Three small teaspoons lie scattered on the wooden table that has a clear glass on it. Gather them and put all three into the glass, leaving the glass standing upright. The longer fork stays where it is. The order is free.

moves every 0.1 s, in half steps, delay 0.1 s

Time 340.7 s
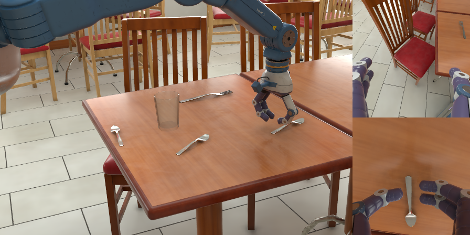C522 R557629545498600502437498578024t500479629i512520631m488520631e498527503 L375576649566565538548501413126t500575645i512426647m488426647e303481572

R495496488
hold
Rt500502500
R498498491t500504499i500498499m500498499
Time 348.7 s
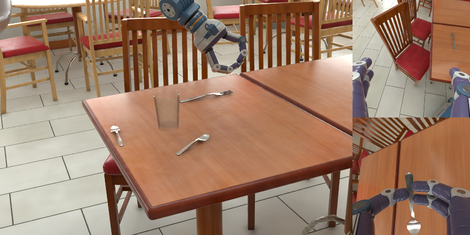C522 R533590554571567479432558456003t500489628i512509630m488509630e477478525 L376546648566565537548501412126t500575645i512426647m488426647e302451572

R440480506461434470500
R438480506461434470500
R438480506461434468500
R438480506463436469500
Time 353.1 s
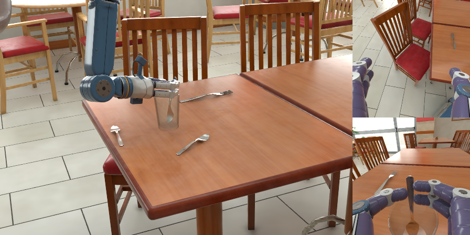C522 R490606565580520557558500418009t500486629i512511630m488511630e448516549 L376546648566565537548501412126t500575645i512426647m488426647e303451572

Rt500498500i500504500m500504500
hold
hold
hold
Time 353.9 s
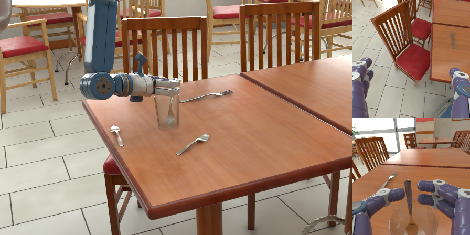C522 R490603565580520557558500418020t500481629i512518631m488518630e448515549 L376546648566565537548501412126t500575645i512426647m488426647e303451572

R497450468520532518500
R494470461528548525500
R497490458533558530500
R497504460536562535500
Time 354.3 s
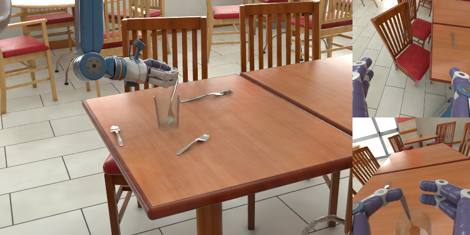C522 R490595559589524539535520408024t500479629i512520631m488520630e439503552 L376546648566565537548501412126t500575645i512426647m488426647e303451572

R499508460536560535500
R501510461536562535500
R503514461535562537500
R502516463535562537500
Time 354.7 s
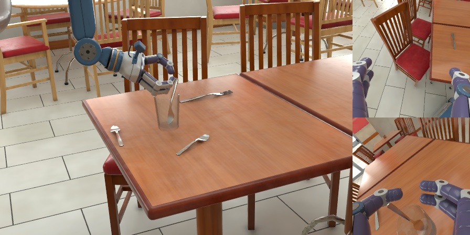C522 R491597549590543504481548415024t500479629i512520631m488520630e429491551 L376546648566565537548501412126t500575645i512426647m488426647e303451572

R504516464536560535500
R504518462536560535500
R507520460536560535500
R507522460534560534500
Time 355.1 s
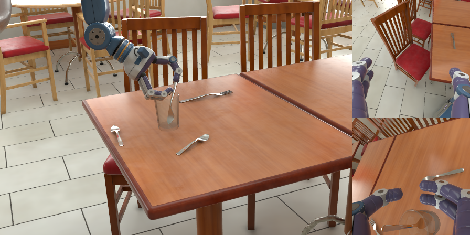C522 R492601543576563485442556441024t500479629i512520631m488520630e436484549 L376546648566565537548501412126t500575645i512426647m488426647e303451572

R509522459534560534500
R510524457534558534500
R509528455534558534500
R509530453533556532500
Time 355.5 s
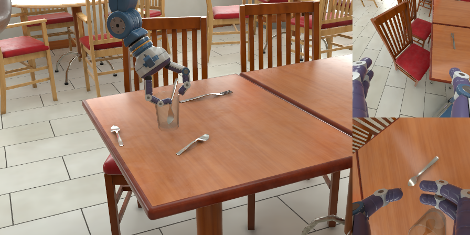C522 R493608535545586476411544492024t500479629i512520631m488520630e466476533 L376546648566565537548501412126t500575645i512426647m488426647e302451572

R509530453529552529500
R509532455528550526500
R506534456528548526500
R506538458526546526500
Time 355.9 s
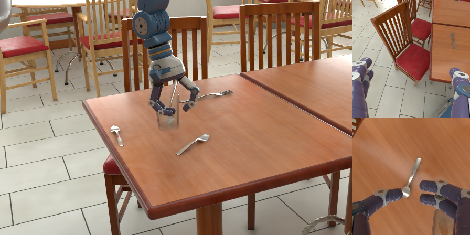C522 R494615528518597484408523533024t500479629i512520631m488520630e490480509 L376546648566565537548501412126t500575645i512426647m488426647e302451572

R503540459523542523500
R501546461519536520500
R500550465518532517500
R497544474511520511500
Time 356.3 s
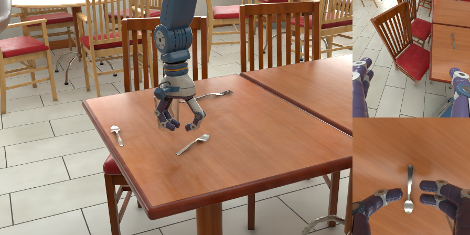C522 R495625523501600497419502558024t500479629i512520631m488520630e500491491 L376546648566565537548501412126t500575645i512426647m488426647e303451572

R493534481505510505500
R491516487501504502500
hold
hold
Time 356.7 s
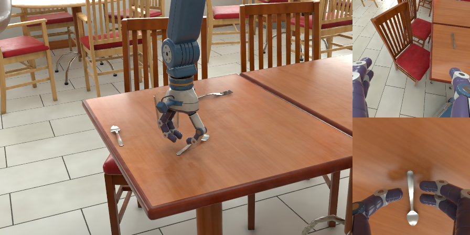C522 R495630522497600500422498562024t500479629i512520631m488520630e501494492 L376546648566565537548501412126t500575645i512426647m488426647e303451572

hold
R490504485t500501500
R489514487501500498500t500504499i500497499m500498499
R491522489t500503500i500497500m500497500
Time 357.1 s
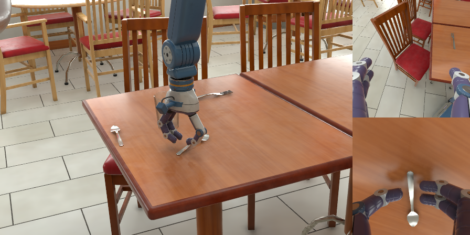C522 R495631522498600501422498562023t500480629i512520630m488520630e501495494 L376546648566565537548501412126t500575645i512426647m488426647e303451572

R489524489t500504499i500496499m500497499
R489524489t500508496i500493497m500493497
R485520487t500501500i500498500m500499500
R487514486t500498502i500502501m500501501
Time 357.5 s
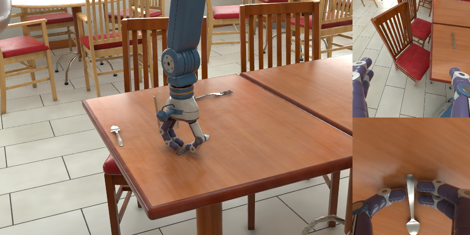C522 R495636522498600500422498562012t500486627i512515629m488515629e499497499 L376546648566565537548501412126t500575645i512426647m488426647e303451572

R487508486m500503502
Rt500497502
Rt500497502i500502501
Rt500497502m500502501
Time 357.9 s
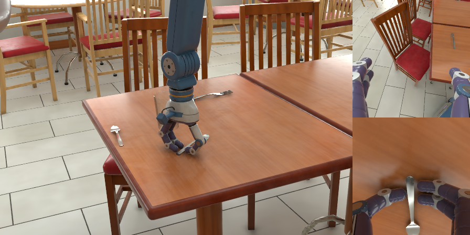C522 R495637522498600501422498562016t500484628i512517630m488517630e499499501 L375546648566565537548501412126t500575645i512426647m488426647e303451572

Rt500496502
Rt500503502i500496501m500497501
R487502486m500496501
Rt500504501
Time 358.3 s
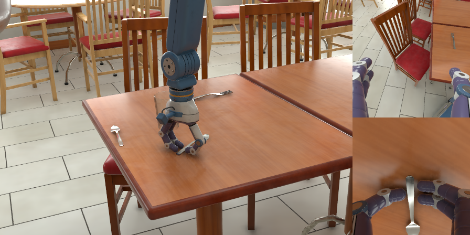C522 R495637522498600501422498562015t500484629i512516630m488516630e499499501 L375546648566565537548501412126t500575645i512426647m488426647e303451572

R487502486t500503500i500495500m500495500
Rt500503500i500495500m500495500
Ri500495500m500495500
Rt500498500i500501500m500498500
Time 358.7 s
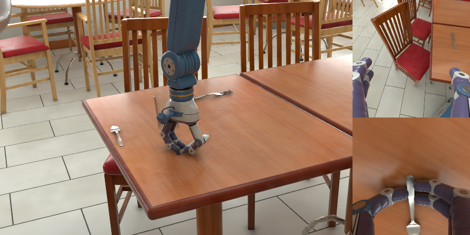C522 R495637522498600501422498562006t500487629i512511631m488511631e499499501 L376546648566565537548501412126t500575645i512426647m488426647e303451572

R487502486t500503498i500497498m500497498
Rt500508495i500493496m500494496
Rt500512493i500490495m500492495
R487500486
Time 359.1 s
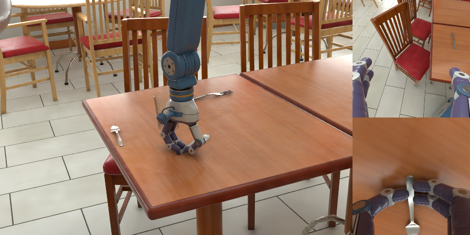C522 R495637522498600501422498562004t500489628i512510630m488509630e499499501 L376546648566565537548501412126t500575645i512426647m488426647e303451572

Ri500490495m500491495
Rt500510494
R487502488
Rt500511494
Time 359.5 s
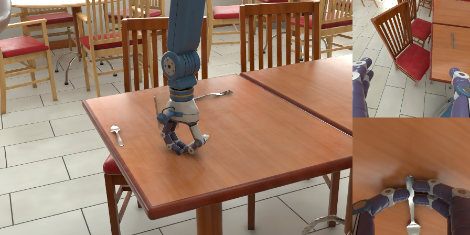C522 R495637522498600501422498562003t500489628i512510630m488509630e499499501 L376546648566565537548501412126t500575645i512426647m488426647e303451572

hold
hold
hold
R489476487
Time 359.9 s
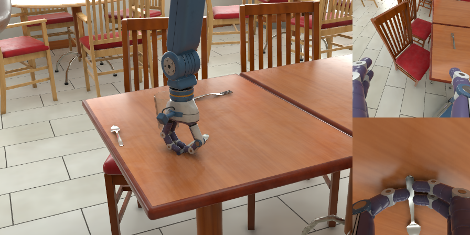C522 R495637522498600501422498562003t500489628i512510630m488509630e499499501 L376546648566565537548501412126t500575645i512426647m488426647e303451572

R492448485499498498500
R490424476490486493500
R488412468477468487500
R495414459464452482500
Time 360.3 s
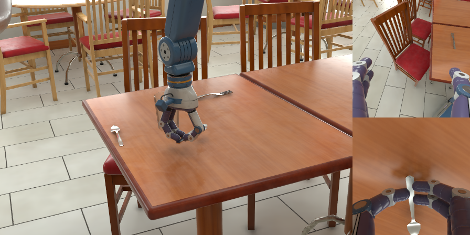C522 R495626521502600497418503557003t500489628i512510630m488509630e501493491 L376546648566565537548501412126t500575645i512426647m488426647e303451572

R505426454455444477500
R516436457451440474500
R524438465452440470500
R532436476455440469500
